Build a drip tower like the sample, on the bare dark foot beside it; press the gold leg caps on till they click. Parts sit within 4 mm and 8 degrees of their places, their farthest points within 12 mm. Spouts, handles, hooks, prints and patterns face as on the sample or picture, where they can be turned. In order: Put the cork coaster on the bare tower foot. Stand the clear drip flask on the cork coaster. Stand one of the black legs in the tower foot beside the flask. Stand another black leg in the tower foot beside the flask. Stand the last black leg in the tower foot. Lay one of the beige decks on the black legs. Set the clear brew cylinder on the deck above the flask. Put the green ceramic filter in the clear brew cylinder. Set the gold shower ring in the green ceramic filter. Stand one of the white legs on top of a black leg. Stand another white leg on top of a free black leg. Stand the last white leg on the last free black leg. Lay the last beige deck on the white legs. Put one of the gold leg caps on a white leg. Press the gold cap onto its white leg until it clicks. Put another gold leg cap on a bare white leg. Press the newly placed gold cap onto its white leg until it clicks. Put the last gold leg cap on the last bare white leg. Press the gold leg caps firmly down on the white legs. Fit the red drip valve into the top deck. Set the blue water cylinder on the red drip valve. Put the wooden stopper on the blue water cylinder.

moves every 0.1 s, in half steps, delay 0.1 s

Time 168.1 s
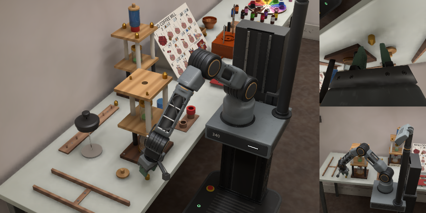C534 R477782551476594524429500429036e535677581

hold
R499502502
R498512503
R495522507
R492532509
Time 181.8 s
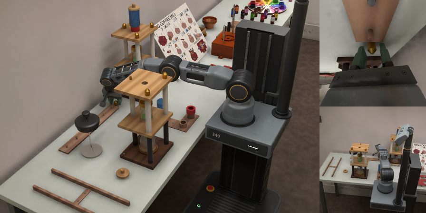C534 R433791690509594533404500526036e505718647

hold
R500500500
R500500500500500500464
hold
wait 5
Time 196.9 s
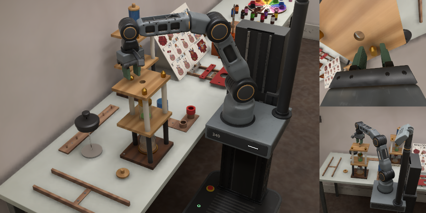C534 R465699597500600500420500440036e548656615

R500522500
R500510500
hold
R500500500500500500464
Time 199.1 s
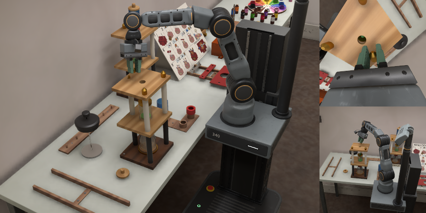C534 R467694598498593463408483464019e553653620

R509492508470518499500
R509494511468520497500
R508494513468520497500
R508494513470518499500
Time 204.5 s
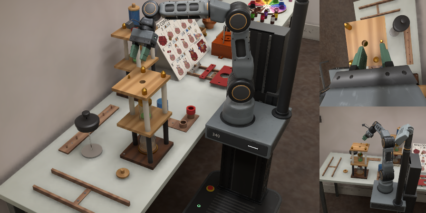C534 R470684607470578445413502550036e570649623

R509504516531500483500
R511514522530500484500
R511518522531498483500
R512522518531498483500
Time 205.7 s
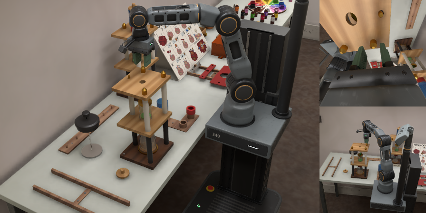C534 R475693614503600500414502550036e558652620

hold
hold
R500510500
R499522502
R497530501
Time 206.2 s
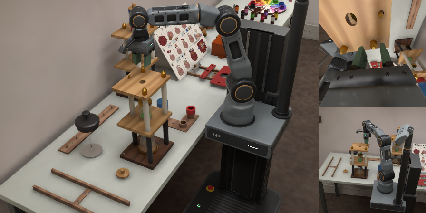C534 R475694614503600500414502550036e558652620

R500530500
R500524500
R500516500
R500508500
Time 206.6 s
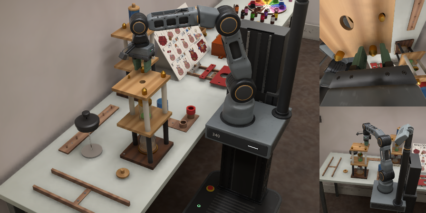C534 R475701614503600500413502550036e558652620

hold
hold
R500500500502500501464
hold
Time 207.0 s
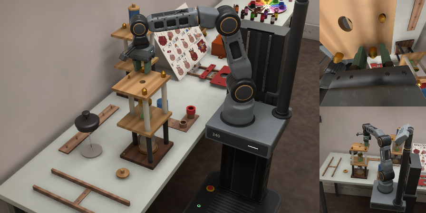C534 R475702614503600500414502550036e558652620

hold
hold
hold
hold
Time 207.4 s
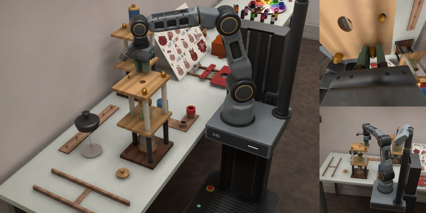C534 R475702614502600501414502550020e558652620

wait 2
R500484500
R497470498
R488472489
R474480478
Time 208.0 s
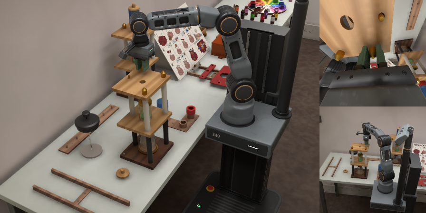C534 R475698614502600501413501550019e558652620

R459490467
R453496463
R454502464
R461506469
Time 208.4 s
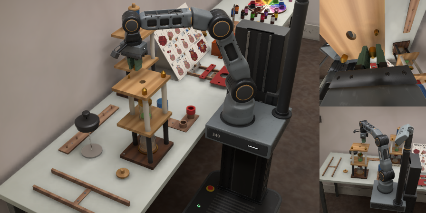C534 R467695607502600501413502550019e549655618

R476510481
R490514493
hold
R500502500
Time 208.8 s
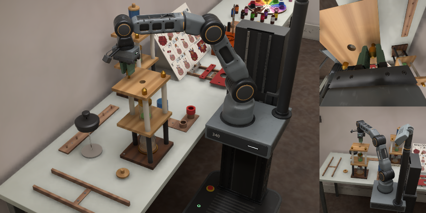C534 R461698603502600501413502550019e543658616

hold
hold
R501504503
R501508503
R502510501
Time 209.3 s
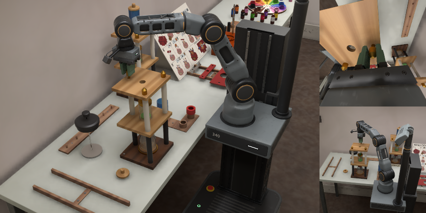C534 R461698603502600501413502550019e543658616

R500512500
hold
R500502500
hold
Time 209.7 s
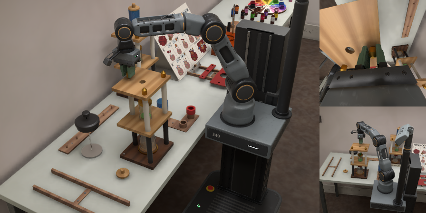C534 R461700603502600501413502550019e543658616

hold
R501506498
R502510497499500502500
R506508492498500503500
R507502490498500503500
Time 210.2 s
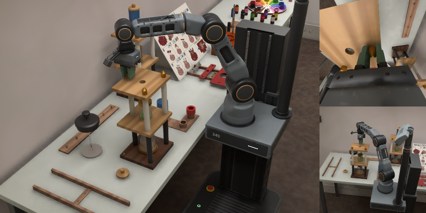C534 R461702603502600500413501550019e544657616

R506506492498500503500
R505512493
R503520495
R499528497
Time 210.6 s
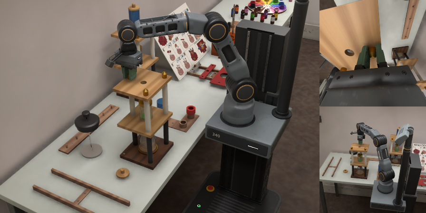C534 R462702601499600499414499550019e546656616

R498532499
R498536499
R497540498
R497542498
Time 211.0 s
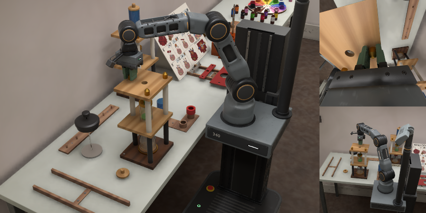C534 R463703601498600499414499550019e547656616

hold
hold
R498544499
R497546498
hold
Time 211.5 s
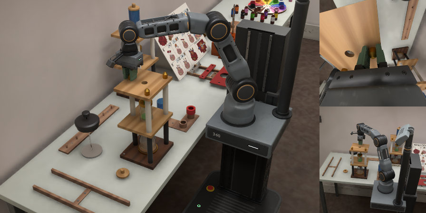C534 R463703601497600499414498550020e547656616

hold
hold
R498544499
R498546499
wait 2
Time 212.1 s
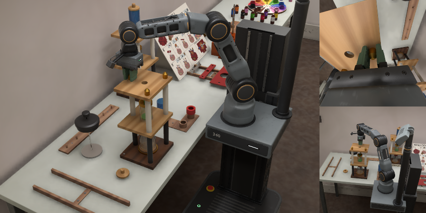C534 R463703601497600499414498550019e547656616

R498534499
R498522499
R500512500
R502502501501500498517
R503500499501500498500
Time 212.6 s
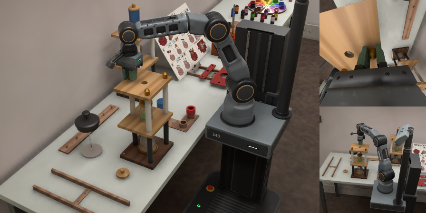C534 R462703601498600499414499550019e547656616

hold
R500500500
hold
hold
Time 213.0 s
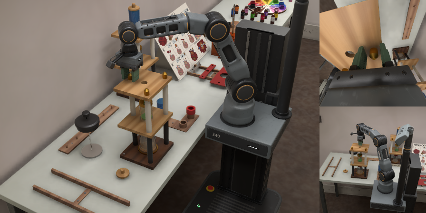C534 R463703601499600499414499550036e547656616

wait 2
R500498500
R500484500
R500468500
R500462500
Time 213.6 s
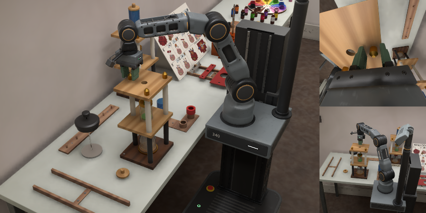C534 R463701601499600499414499550036e547656616

R500464500
R500480500
hold
hold
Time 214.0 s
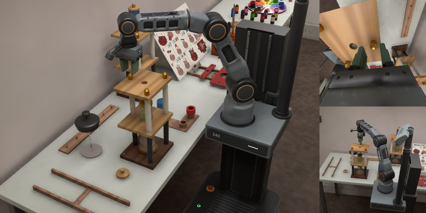C534 R463695601499600499414499550036e546656616

R500500500500500500464
R500500500
hold
hold
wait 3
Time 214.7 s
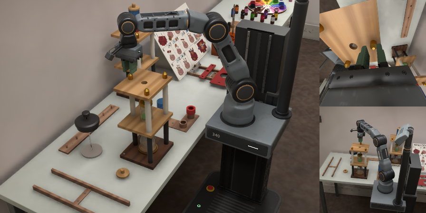C534 R463695601499600499414499550017e546656616

hold
R500502500
R499508502501500498500
R499514504
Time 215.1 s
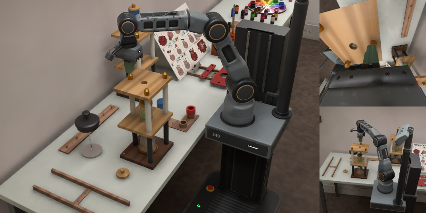C534 R463695601499600499414499550000e546656616

R499522502
R500524500
R500524500
R497532501
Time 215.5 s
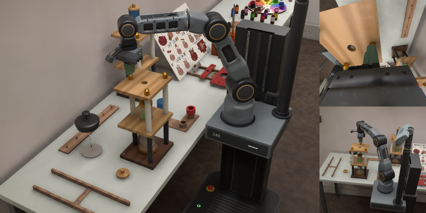C534 R463697602499600500414499550000e546656616

R496536499
R497540498
R497544498
R497546498
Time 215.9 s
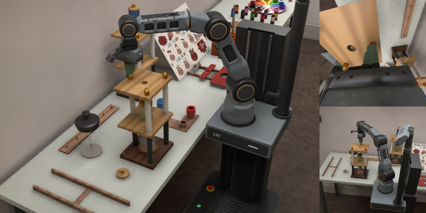C534 R463697602497600499414498550000e547656616

hold
hold
R498524499
R502504501
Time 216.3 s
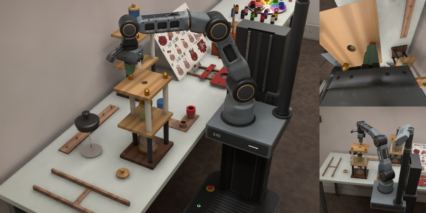C534 R463697602497600499414498550000e547656616

R502488501
R507476500501498498500
R529470500500492500500
R555474501500488500500
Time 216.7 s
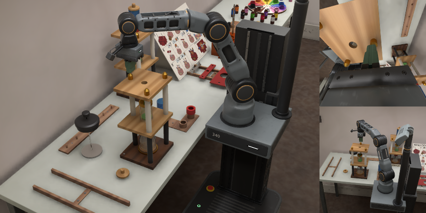C534 R464694602500600500413500549000e547656616

R581480502500488500500
R598488502500492500500
R603502502500502500500
R598516502500510500500
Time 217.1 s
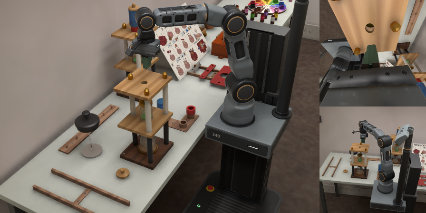C534 R483691602499600500410499543000e563651618

R572522501499512497500
R546520500499510497500
R520514499
hold
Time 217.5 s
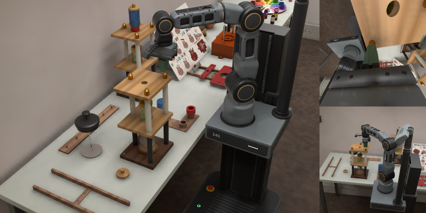C534 R497695602500600500413500549000e579649622

hold
hold
R500508500
R499518502
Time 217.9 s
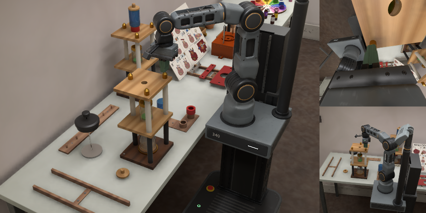C534 R497695602500600500413500550000e580649622

R497524501
R498524499
R500526500
R498530499
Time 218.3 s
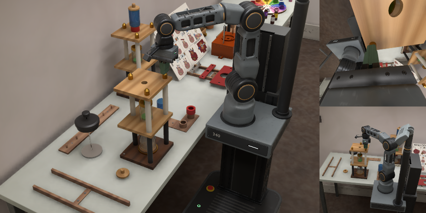C534 R497697602499600499413499550000e580649622

R498534499
R498538499
hold
hold
R500520500
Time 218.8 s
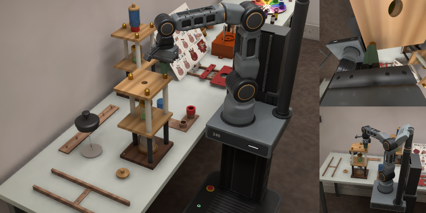C534 R497697602498600499413499550000e580649622

R502502501
R502488501
R504478505500498500500
R515482527494494501500
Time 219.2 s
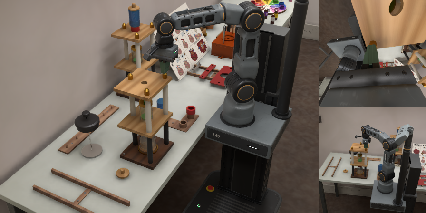C534 R498696602500600500413500549000e580649622

R526500551490488500500
R536522571489482502500
R540544576486480503540
R538562572484478501540
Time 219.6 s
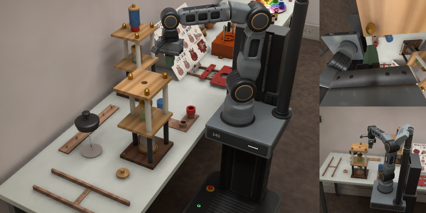C534 R504698615499600492408502540000e588649622

R534572564487478501540
R530582559487478501540
R529588556484478501540
R526588551484478501540
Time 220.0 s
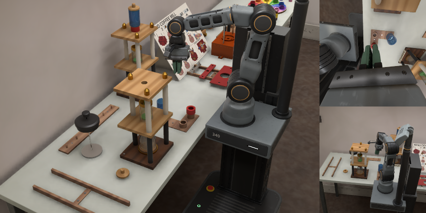C534 R512714629500598480403505523010e593650619

R524590546487478501540
R523592545487478501537
R521592543486478503500
R521594543486478503500
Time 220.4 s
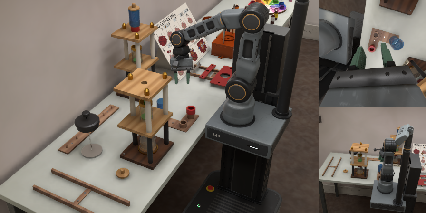C534 R517735639503595469400505506046e585649619

R520594542486478503500
R521594543486478503500
R522590546487478501500
R523588547487478501500
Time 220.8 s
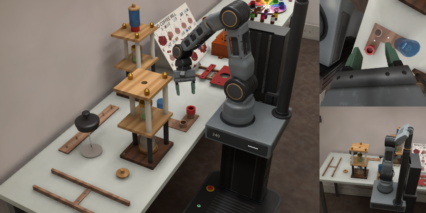C534 R522756649507591459401503489060e568650630

R523584547487480501500
R520562538491484503500
R515540525494488501500
R507520512
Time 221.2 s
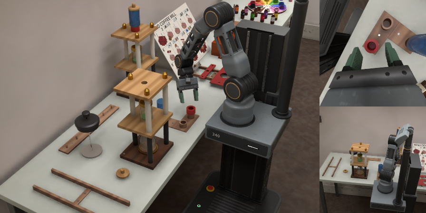C534 R527772658512587452403500476060e555657647

R499506504500498500500
hold
hold
R502510494
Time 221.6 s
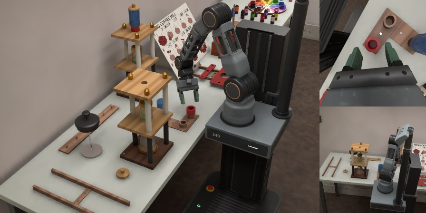C534 R528773659513587452403500474060e553659649

R505522486
R507530483
R506534480
R504528483
